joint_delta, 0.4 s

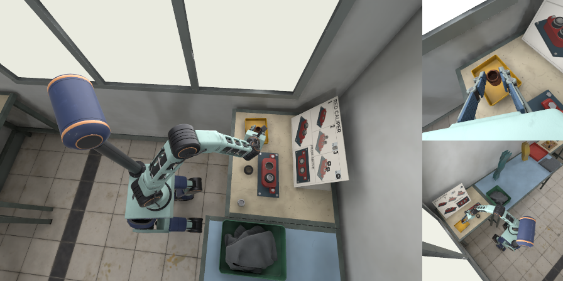R joints -30 35 -14 107 -90 -40 -120, 565 337 117, 30 67 -68, 91 -42 -2, 37. Torso joints 303. Camera 353 -155 1212, -4 37 -93, 100 -3 -5

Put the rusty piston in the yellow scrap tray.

R503574532489594512396490
